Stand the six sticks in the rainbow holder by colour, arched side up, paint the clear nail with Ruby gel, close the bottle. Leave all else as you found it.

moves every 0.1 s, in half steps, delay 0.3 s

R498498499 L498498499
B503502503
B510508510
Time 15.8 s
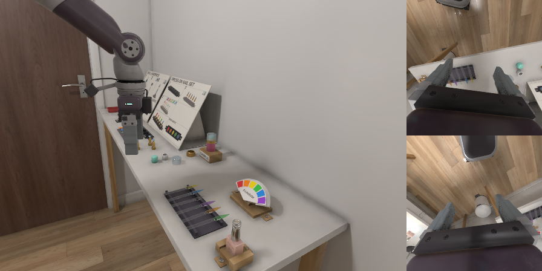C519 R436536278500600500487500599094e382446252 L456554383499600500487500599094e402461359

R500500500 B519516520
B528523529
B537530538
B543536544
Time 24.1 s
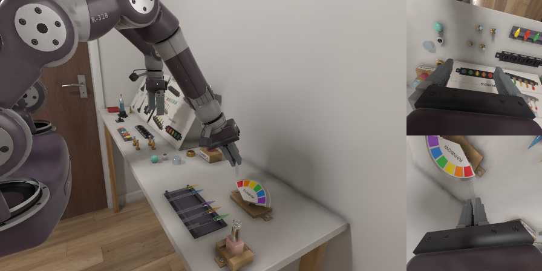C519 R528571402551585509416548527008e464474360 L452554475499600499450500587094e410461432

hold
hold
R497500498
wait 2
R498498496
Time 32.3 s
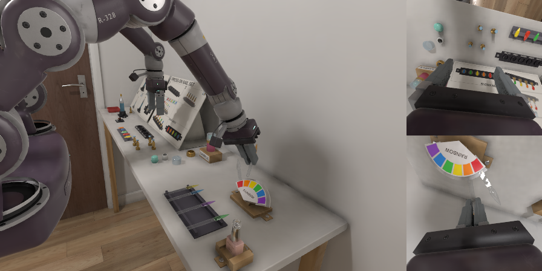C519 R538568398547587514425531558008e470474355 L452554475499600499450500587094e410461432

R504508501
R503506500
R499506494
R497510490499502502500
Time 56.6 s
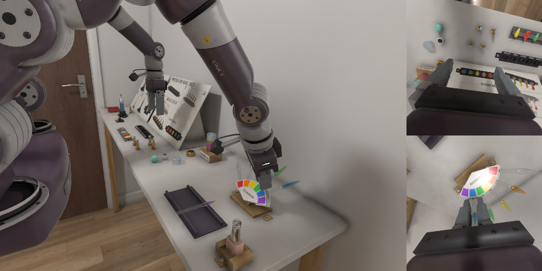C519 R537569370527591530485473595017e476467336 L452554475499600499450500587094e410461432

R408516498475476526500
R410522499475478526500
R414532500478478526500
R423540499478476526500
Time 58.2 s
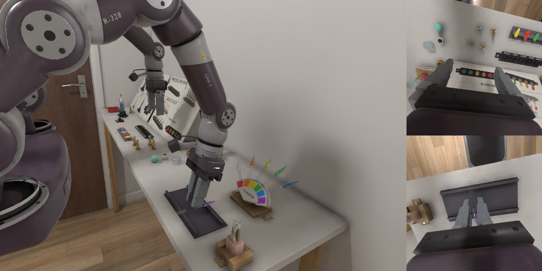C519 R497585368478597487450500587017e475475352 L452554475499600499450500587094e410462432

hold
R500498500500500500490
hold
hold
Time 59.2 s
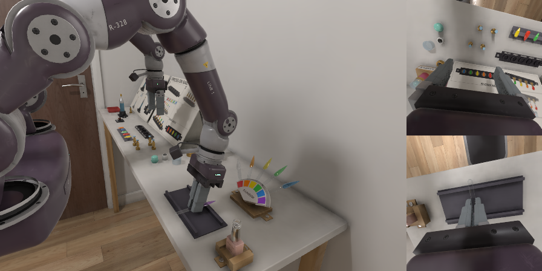C519 R497588368477596487450500587008e477477352 L452554475499600499450500587094e410461432

R533446493517522488500
R551456489521526486500
R562466487521528486500
R568476486519528485500
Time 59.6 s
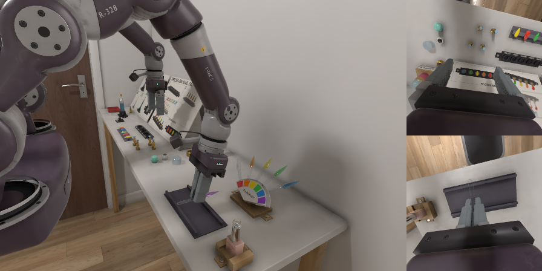C519 R499580368480598492455498589008e474472349 L452554475499600499450500587094e410461432

R571480486519528485500
R571482486519528485500
R571486486521528483500
R571490486521528483500
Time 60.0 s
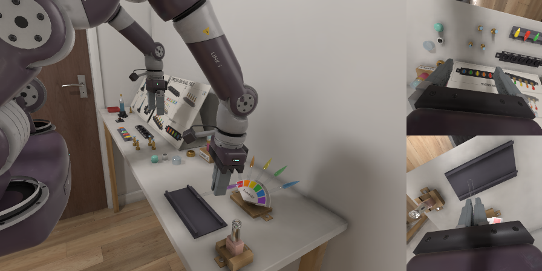C519 R513573365491599510474488596008e474467340 L452554475499600499450500587094e410462432

R574492486521528483500
R574496488521528483500
R574498488521528483500
R573504490519528485500
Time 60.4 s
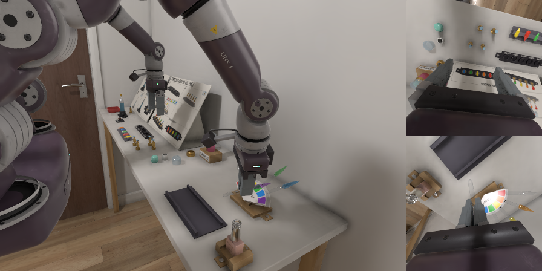C519 R528570363506596526492475596008e477467333 L452554475499600499450500587094e410462432

R570508493521528483500
R558512499521528483500
R543514503518526483500
R523508503511516488500
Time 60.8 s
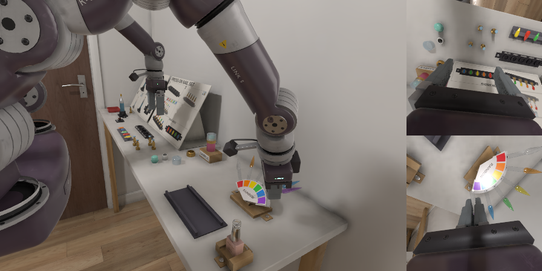C519 R545571361523590536508461592008e481471329 L452554475499600499450500587094e410461432

hold
hold
hold
hold
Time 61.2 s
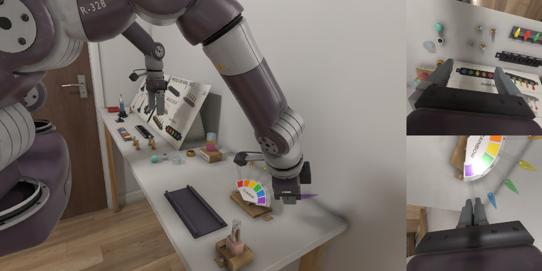C519 R553573361537583541517450585008e484476328 L452554475499600499450500587094e410461432

hold
R502502501
R505506504
R505508504
R502506504502500501500
R498504503
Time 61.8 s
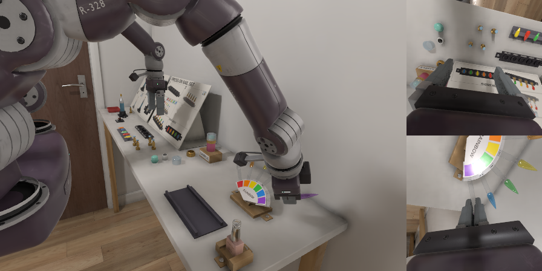C519 R553573361537583541516450585008e484476328 L452554475499600499450500587094e410461432

R492506507
R484510511499498502500
R478514513500498503500
R475514513
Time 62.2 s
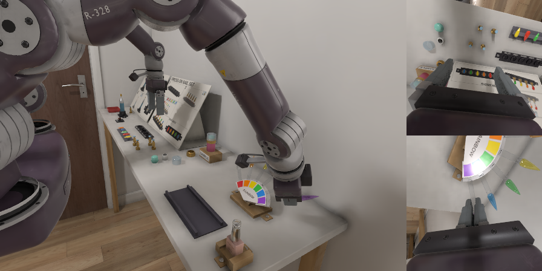C519 R554574362536583542517450585008e485477328 L452554475499600499450500587094e410461432

R476510512500500500500
R481508508
R489504504e504496505 Le502502501
hold
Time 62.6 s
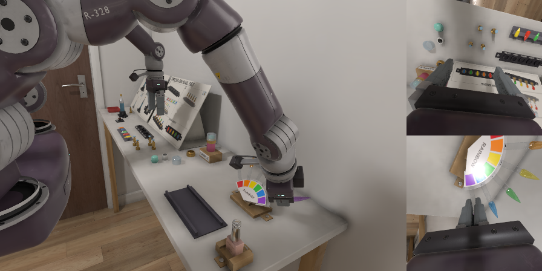C519 R551577364535584543517450585008e485478329 L452554475499600499450500587094e410462432

hold
hold
R494502501500500500509
hold
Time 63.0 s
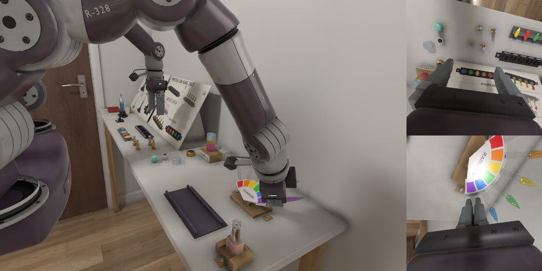C519 R548578365535584543517450585008e484477330 L452554475499600499450500587094e410462432

hold
R500496500
R497494498
R486482492
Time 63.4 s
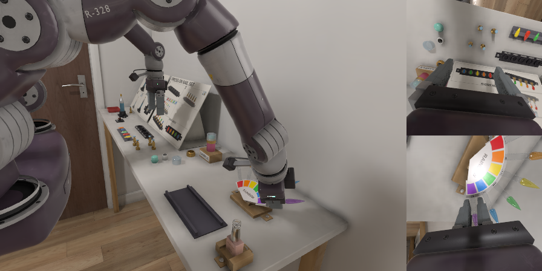C519 R547579366535584542517450585017e484477331 L452554475499600499450500587094e410462432

R476468485500504503516
R475466481503532510500
R475472476505560519500
R473474472507576523500
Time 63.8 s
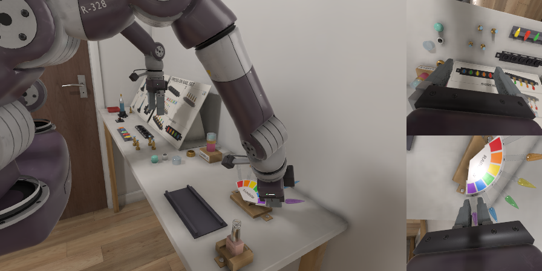C519 R546576365535584542517450585020e483476330 L452554475499600499450500587094e410462432

R471474468507576523500
R473480469505566519500
R476486472504552515500
R478488476505546514500
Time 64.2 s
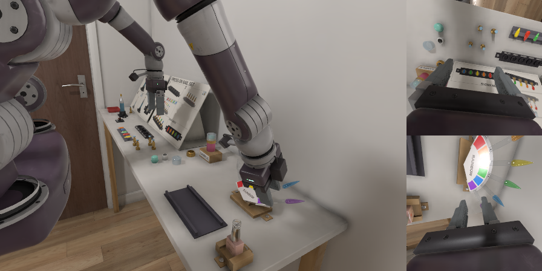C519 R540570359539587530557451566033e477467330 L452554475499600499450500587094e410462432

R478488476505548514500
R475488473504550515500
R475488471505552516500
R469488464505560519500
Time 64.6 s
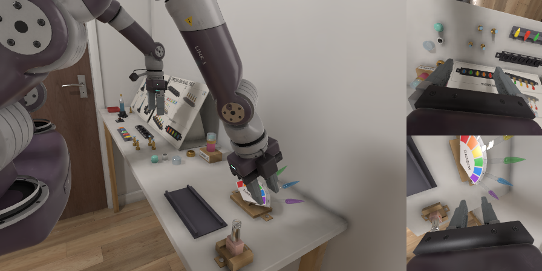C519 R536567354538591519583458536033e473461331 L452554475499600499450500587094e410462432

R465486461506570522500
R461488458506578522500
R460490457506578525500
R460498457506578525500
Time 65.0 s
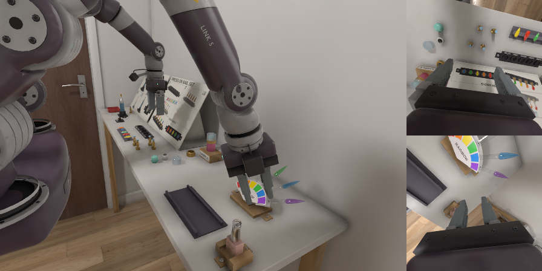C519 R531565348532594509595468503033e470458330 L452554475499600499450500587094e410462432

R460506460506578525500
R466514469506578525500
R476520482506578525500
R488518493505558519500
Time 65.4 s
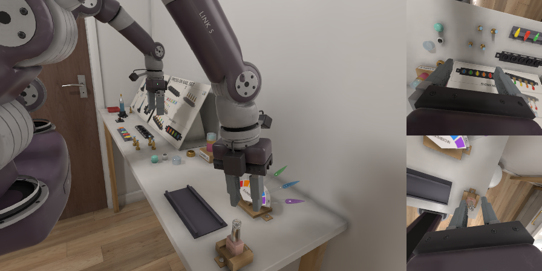C519 R522563339518598500585485449033e467456328 L452554475499600499450500587094e410462432

R495508496501528508500
hold
hold
R497502500
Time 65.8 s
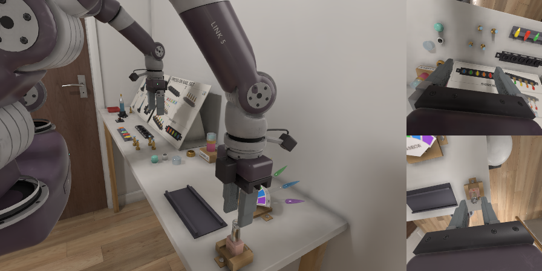C519 R517567335501600500549500413033e472458326 L452554475499600499450500587094e410462432

R500524500
R500544500
R500544500503498500500
R498532499
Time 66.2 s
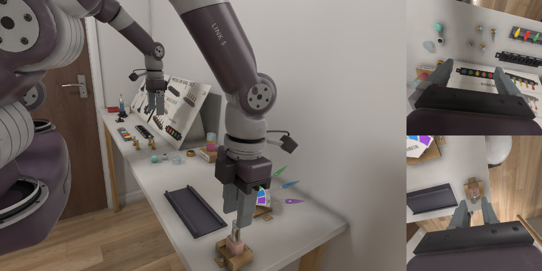C519 R517568335500600499546499411033e472459326 L452554475499600499450500587094e410462432

R497516498501500498500
R498506499
hold
hold
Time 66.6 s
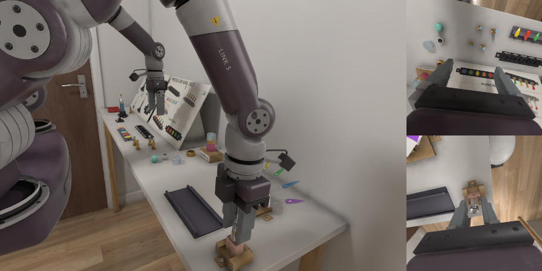C519 R518576335500600500547501412033e477463327 L452554475499600499450500587094e410462432

R498498499500500500478
hold
hold
hold
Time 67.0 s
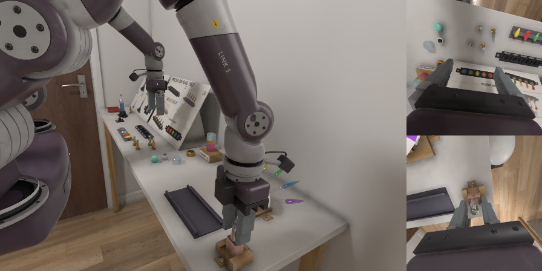C519 R518577335500600500547500412033e478464327 L452554475499600499450500587094e410462432

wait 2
R498498499500456500500
R498498499500410500500
R497498500500390500500
R497498500500388500500
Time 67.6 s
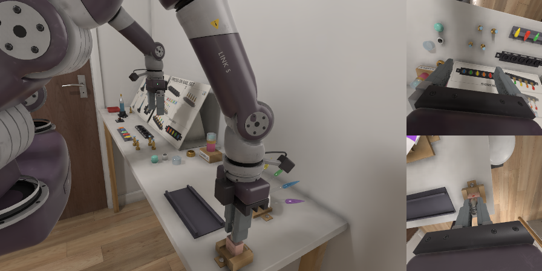C519 R518577335500600500550500413017e478464327 L452554475499600499450500587094e410462432

R498498499500390500500
R498498499502392501500
R498498499502392501500
R497498500500392500500
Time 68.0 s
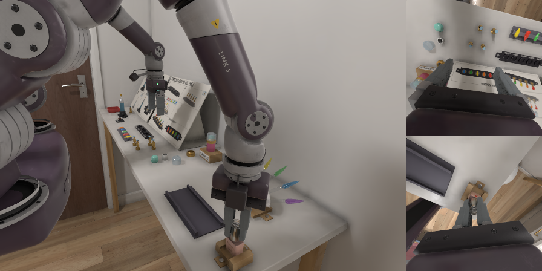C519 R518577335500600500597500475017e478464327 L452554475499600499450500587094e410462432

R497498500501392498500
R497498500500392500500
R498498499502392501500
R498498499502390501500
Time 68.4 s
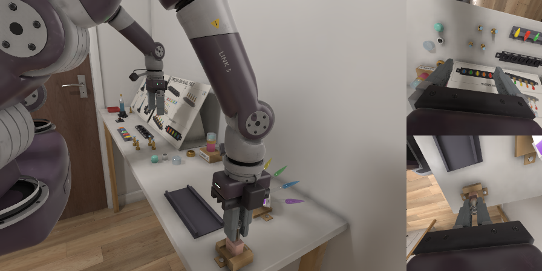C519 R518577335500600500585500552017e478464327 L452554475499600499450500587094e410462432

R497498500500390500500
R497498500500392500500
R497498500500392500500
R498498499500392500500
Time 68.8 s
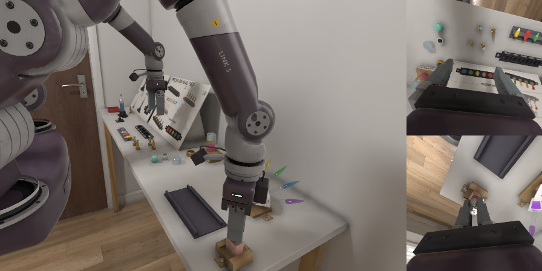C519 R518577335500600500521500598017e478464327 L452554475499600499450500587094e410462432

R498498499500392500500
R498498499500390500500
R497498500500390500500
R497496500500392500500
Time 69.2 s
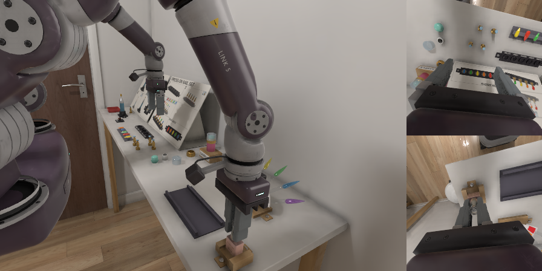C519 R518577335500600500444500583017e478464327 L452554475499600499450500587094e410462432

R498496499500392500500
R498498499500392500500
R498498499500390500500
R497498500500398500510
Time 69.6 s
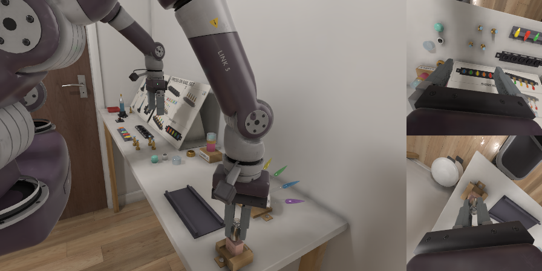C519 R518577335500600500401500517017e477464327 L452554475499600499450500587094e410462432

R498498499500436500509
R498498499
hold
R498498499500508500500
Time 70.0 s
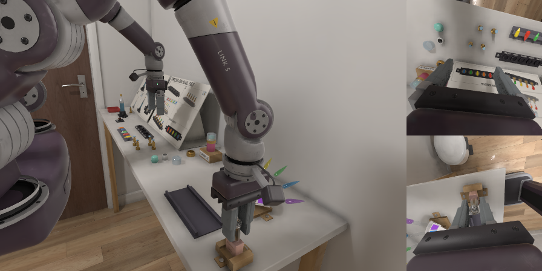C519 R518577335500600500417500445027e477464327 L452554475499600499450500587094e410462432

R498498499500544500500
R498498499500586500500
R498498499500606500500
R498498499500608500500
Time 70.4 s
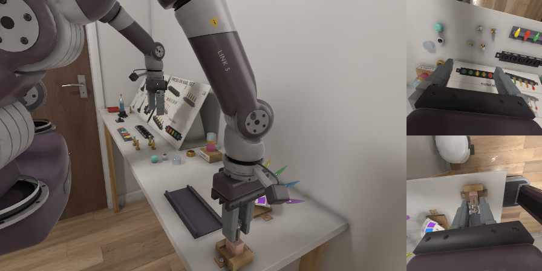C519 R518577335500600500418500443026e477464327 L452554475499600499450500587094e410462432

R497498500500608500500
R497498500500608500500
R498498499500610500500
R498498499500610500500
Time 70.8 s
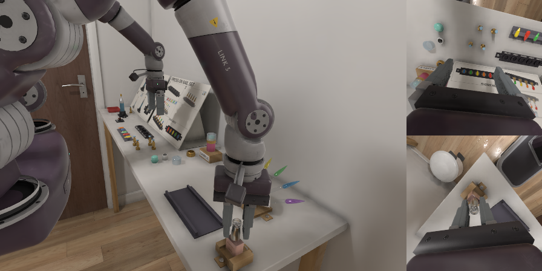C519 R518577335500600500402500520026e477464327 L452554475499600499450500587094e410462432

R498498499500608500500
R498498499500608500500
R498498499500608500500
R500498500500608500500
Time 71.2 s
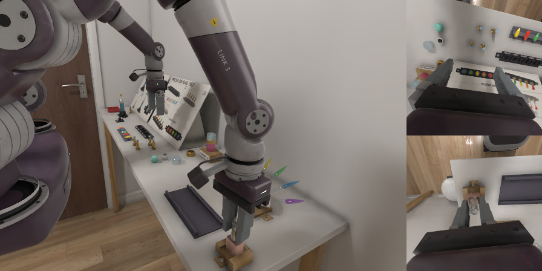C519 R517577335500600500439500579026e477464327 L452554475499600499450500587094e410462432

R499498502500608500500
R497500500500610500500
R497500498500610500500
R498498499500608500500
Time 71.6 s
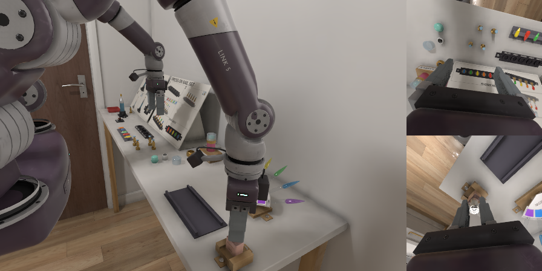C519 R518577335500600500524500597026e477464327 L452554475499600499450500587094e410462432

R498498499500608500500
R498498499500608500500
R498498499500608500500e506496502 Le502504501
R498498499500608500500
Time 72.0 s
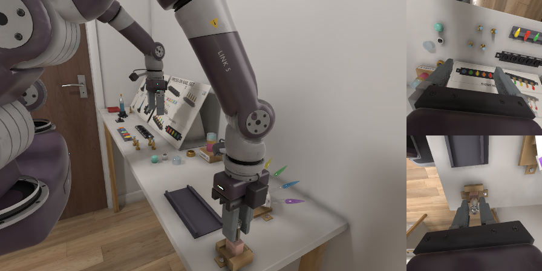C519 R518577335499600500587500549026e477464327 L452554475499600499450500587094e410462432

R498500499498608499500
R498500499498610499500
R499498502498610499500
R499496502500602500500
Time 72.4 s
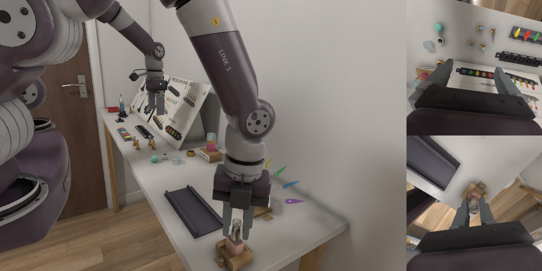C519 R517577335499600501596501471026e478463327 L452554475499600499450500587094e410462432

R498498499501562498500
R498498499501522498500
R498498499500504500500
hold
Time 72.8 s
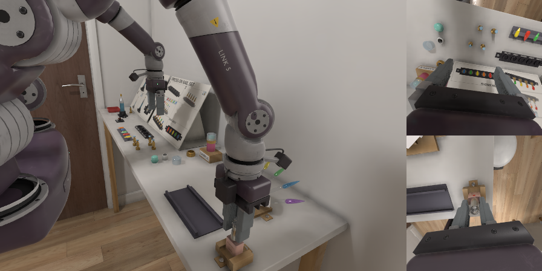C519 R518577335500600500550500413026e478464327 L452554475499600499450500587094e410462432

hold
R498498499500498500486
hold
hold
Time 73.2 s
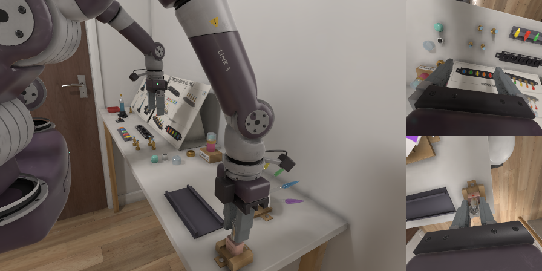C519 R518577335500600500546500411026e478463327 L452554475499600499450500587094e410462432

hold
R498498499500494500500
R498498499500456500500
R498498499500414500500
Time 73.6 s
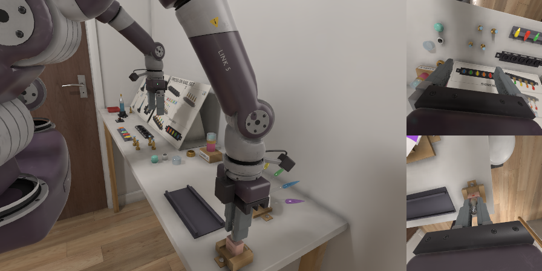C519 R518577335500600500547500412017e478463327 L452554475499600499450500587094e410462432

R497498500500394500500
R498498499501392498500
R498498499501392498500
R498498499500392500500
